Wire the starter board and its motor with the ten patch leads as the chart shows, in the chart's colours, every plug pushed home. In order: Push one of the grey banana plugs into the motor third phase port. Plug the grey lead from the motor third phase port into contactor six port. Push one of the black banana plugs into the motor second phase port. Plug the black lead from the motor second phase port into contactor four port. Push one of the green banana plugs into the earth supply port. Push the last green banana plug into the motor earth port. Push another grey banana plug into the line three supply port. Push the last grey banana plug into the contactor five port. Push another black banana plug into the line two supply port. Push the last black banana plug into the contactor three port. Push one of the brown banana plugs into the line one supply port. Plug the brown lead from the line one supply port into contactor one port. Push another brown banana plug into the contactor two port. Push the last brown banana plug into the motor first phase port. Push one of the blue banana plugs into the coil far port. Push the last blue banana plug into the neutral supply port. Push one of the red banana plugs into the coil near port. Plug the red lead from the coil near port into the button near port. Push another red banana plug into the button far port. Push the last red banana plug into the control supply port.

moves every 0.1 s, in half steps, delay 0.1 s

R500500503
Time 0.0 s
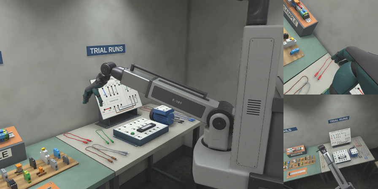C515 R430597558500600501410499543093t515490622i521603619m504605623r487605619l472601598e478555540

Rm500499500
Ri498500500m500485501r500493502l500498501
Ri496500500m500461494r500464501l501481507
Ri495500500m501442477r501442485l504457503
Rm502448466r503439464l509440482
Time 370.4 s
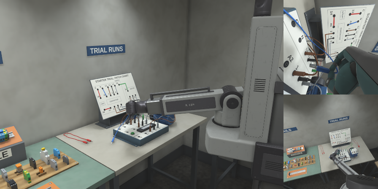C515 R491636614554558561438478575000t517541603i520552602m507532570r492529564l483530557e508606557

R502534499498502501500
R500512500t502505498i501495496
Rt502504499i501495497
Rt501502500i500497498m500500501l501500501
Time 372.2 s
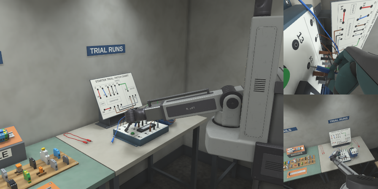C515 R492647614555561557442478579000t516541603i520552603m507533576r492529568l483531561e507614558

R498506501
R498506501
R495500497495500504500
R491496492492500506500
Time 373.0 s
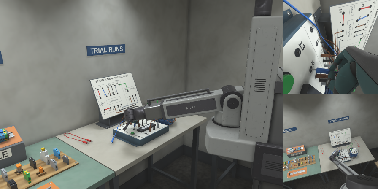C515 R489648611551567554443479580000t516541603i520553603m507533576r492529568l483531561e506613557

R496514498i502494496m500500498r499500497l501500499
R502516506t503504498m500499496l501500498
R505514509t503505498i500493495m500499496r500500496l501500497
Rt503505498m500500496r500500496
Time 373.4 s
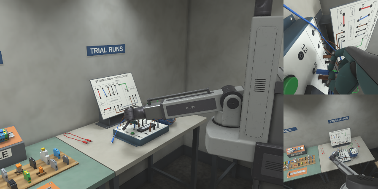C515 R488649610549570552444480580000t515541602i524552602m507533574r492529567l483531559e506612557

R503512503t503503500i496496498m500500499l501500500
R500510500m500500502r499500500l501500502
R498510501m500500504r499501502l501500504
hold
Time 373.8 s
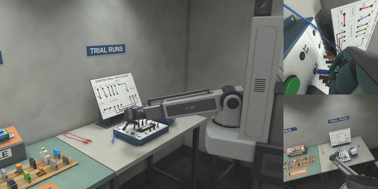C515 R488650610549570552444480580000t514542601i520553603m507532573r492529566l483531558e506612557

R500506503i501494496m500501501l501500502
Rt504503500m500500499r500500498l501500500
Rt504504499i501493495m500500498r500500496l501500499
hold
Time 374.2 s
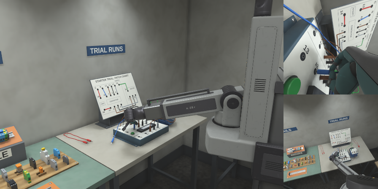C515 R488650610549570552444480580000t514542601i520553603m507533574r492530567l483530560e505612557

Ri501493495m500500497r500500496l500500498
hold
hold
hold
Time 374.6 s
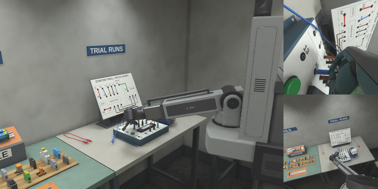C515 R488650610549570552444480580000t514542601i520552602m507533571r492529564l482530557e505612557

R503510503
R504516505t504508497i502489493m500500501l501501501
R504520505t505509496i503489492m500500502r499500500l501501502
R501524504r499500501
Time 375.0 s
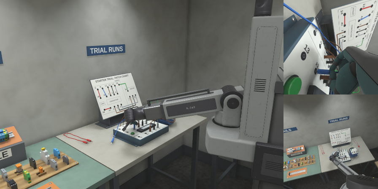C515 R488650610549570552444480580000t514543600i520553602m507533571r492529564l482531557e505613557

R500526503t506509496i503488491m500500502l501500502
R503528503
Rt506510496i503487491
R503520503
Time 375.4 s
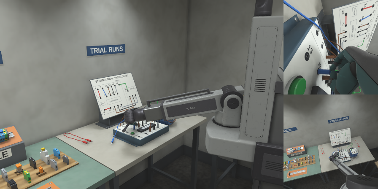C515 R488652610549570552444480580000t513544599i520553602m507533573r492529566l482531559e505614557

Rt506511495i503486490m500500499r500500498l501500500
hold
Rt506512495i503485489m500500498
R504516505
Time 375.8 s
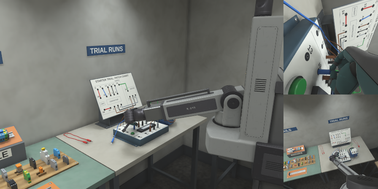C515 R488652610549570552444480580000t513544599i520553602m507533572r492529565l482531558e505614557

R501506504t506507498i502490493m500500503r500500502l501500502
R500494503t505497503i500501499m500501508r499501505l501499505
R500492503t504490504i498509502m499503512r499501507l500501507
Rt503489504i498511503m499503512l500501506
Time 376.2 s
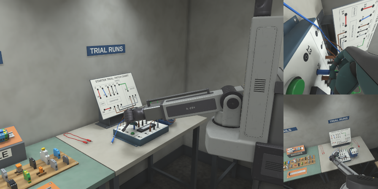C515 R488651609549570551444480580000t515542602i520553602m507533577r492530569l482530561e505614557

R500498503t502490503i498510503m499503509r500501503l500501504
R498496501t502491503i499504501m500503506r500501503
R493484495i500501500m500502504r500501503l500501502
R488470489500498500500t501497501i500499500m500502503l500501502
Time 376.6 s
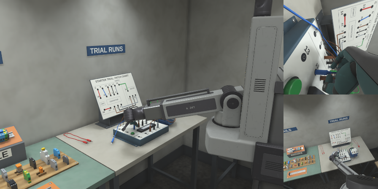C515 R488650609549570552444480580004t518531605i518564605m506537588r492531574l482531566e505613557

R474458477494490502500t500502499m500501500r500500502l500501502
R458456467485480504500t499503499m500499498r500500502l500501502
R447474460472464507500t499503499l500501502
R440494458462450507500r500500501l501500503
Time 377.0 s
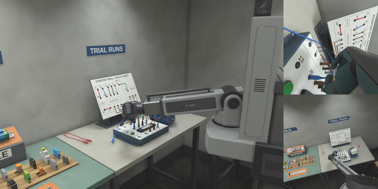C515 R480641603542575551436485575004t518531605i518563605m506537588r491531577l482532568e504604553

R438510458459446510500
R437518461458444511500
R440528464456444512500
R446538469459448513500
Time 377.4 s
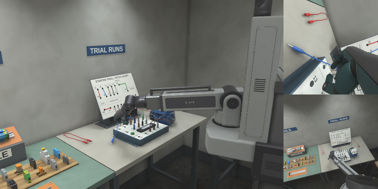C515 R467644593519590538411499546002t517533604i518563605m506537587r491532578l482532571e507596557

R462546482472466510500
R481550495487484506500
R493534501
R498514501
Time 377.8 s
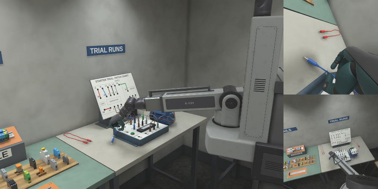C515 R459654589508596526404501526002t517533604i518563605m506536587r491532578l482532571e507601564

hold
hold
R492510499498500501500
R486522496496500501500
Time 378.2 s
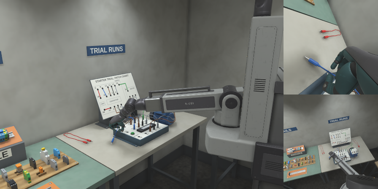C515 R459655589507596526404500526002t517533604i518563605m506536587r491532578l482532571e507602565

R482526494496498501500
R482526494496498501500
R482524494497500503500
R483526495497500503500
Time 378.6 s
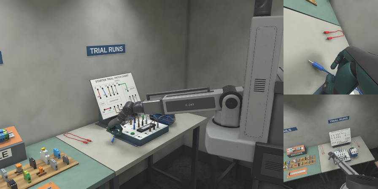C515 R455660587506597523403500526002t517533604i518563605m506536587r491532578l482532571e504606565

R490526500
R495522504
R499518506
R501518507
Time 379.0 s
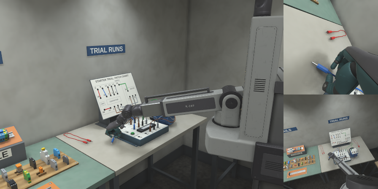C515 R453665587505597522403500525002t517533604i518563605m506536587r491532578l482532571e502611565

R501514507
R501510507
hold
hold
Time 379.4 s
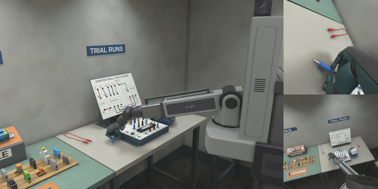C515 R454668588505597522403500525002t517533604i518563605m506536587r492532578l482532571e502613566

Rt500501500i500498500
Rt500504500i501495499
Rt500504500
Rt500504500i501495499
Ri500495499
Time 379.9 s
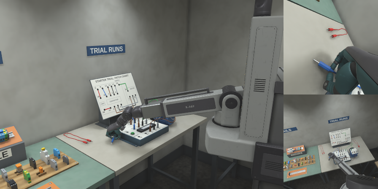C515 R454668588505597522403500525000t517536604i519558604m506536587r491532578l482532571e502613566

Rt500502500i500495499
Rt500502500
Rt500503500i501497499
Rt500503500i501495498
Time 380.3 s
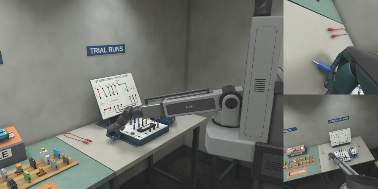C515 R454668588505597522403500525000t517539605i519554603m506536587r491532578l482532571e502613566

Rt500504499
hold
hold
Rt501501497i501497497m500500499l500501500
